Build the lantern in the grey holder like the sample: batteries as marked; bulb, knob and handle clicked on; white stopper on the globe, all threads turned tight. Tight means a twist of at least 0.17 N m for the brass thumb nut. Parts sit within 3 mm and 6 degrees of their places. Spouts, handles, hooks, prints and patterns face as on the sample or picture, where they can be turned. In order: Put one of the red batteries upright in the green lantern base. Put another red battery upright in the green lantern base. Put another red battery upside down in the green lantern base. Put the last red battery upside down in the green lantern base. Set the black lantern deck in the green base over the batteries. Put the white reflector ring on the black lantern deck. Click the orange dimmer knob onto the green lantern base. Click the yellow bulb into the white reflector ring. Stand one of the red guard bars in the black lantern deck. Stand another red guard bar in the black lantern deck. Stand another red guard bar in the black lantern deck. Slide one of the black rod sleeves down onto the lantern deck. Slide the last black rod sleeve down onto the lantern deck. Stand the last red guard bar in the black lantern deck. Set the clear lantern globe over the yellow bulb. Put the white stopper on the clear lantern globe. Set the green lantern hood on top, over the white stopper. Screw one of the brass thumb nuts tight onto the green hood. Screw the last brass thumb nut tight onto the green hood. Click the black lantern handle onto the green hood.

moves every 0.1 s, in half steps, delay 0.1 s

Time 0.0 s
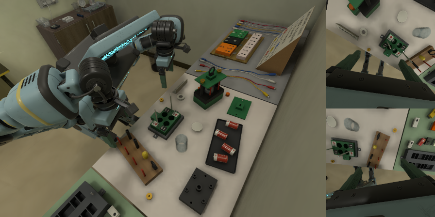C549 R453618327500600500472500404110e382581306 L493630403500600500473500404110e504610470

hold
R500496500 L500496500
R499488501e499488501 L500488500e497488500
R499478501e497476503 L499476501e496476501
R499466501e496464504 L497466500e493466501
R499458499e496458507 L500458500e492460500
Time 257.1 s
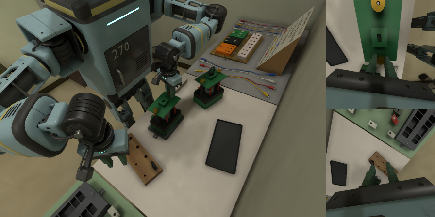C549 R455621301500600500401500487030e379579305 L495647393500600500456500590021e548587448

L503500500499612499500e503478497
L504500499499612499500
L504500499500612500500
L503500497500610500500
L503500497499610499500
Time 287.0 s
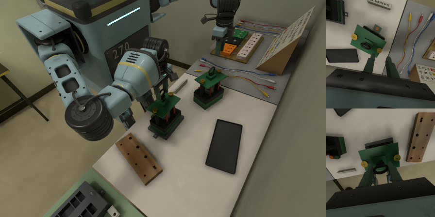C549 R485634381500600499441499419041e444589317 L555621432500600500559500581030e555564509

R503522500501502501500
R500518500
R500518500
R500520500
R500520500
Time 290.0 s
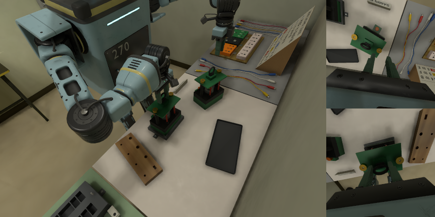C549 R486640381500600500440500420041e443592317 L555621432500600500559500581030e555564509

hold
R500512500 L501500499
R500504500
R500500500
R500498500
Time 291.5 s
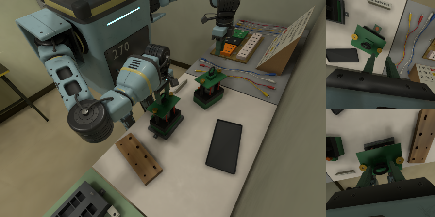C549 R486640381499600499440499420049e443592317 L555621432500600500559500581030e555564509

hold
hold
hold
R500502500
hold
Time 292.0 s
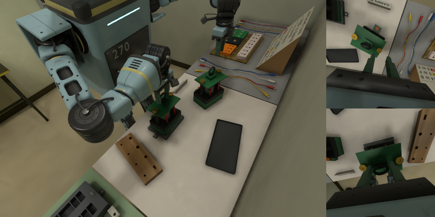C549 R486640381499600499440499420049e443592317 L555621432500600500559500581030e555564509

hold
hold
hold
R500480500
R499460499
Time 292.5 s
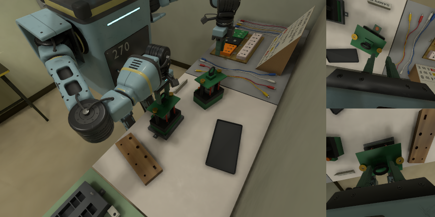C549 R486640381499600499440499420049e443592317 L555621432500600500559500581030e555564509

R499448496
R491448489500500500506
R473454465
R456464439500500500512e432472458
R443474424e406476452
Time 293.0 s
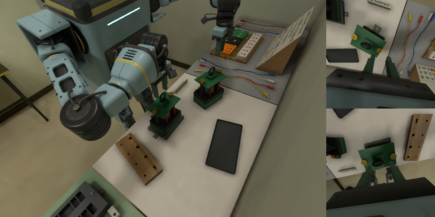C549 R482627376499600499440499420049e436584312 L555621432500600500559500581030e555564509

R439482420500500500517e395484455
R439486420e391488462
R443488424500500500517e392488472
R455488438
R467492456
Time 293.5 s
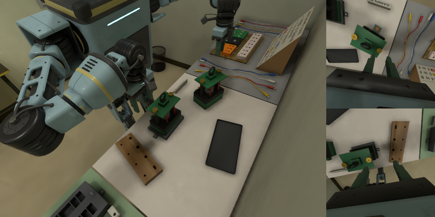C549 R466622355500600500440500420069e408581303 L555621432500600500559500581030e555564509

R484496479
hold
R501500499
hold
hold
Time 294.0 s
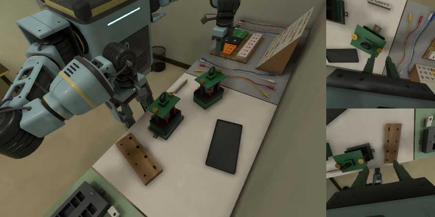C549 R463621351500600500440500420069e404580303 L555621432500600500559500581030e555564509

hold
hold
hold
hold
hold
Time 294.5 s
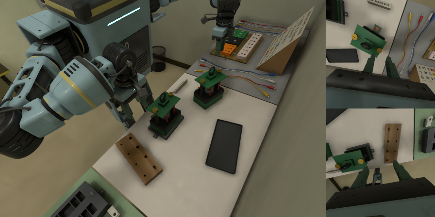C549 R463621351500600500440500420069e404580303 L555621432500600500559500581030e555564509

hold
hold
hold
hold
hold
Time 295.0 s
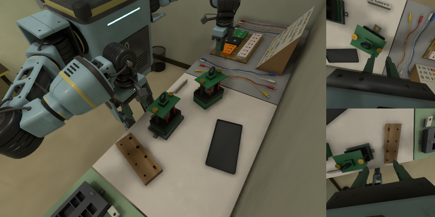C549 R463621351500600500440500420069e404580303 L555621432500600500559500581030e555564509

done
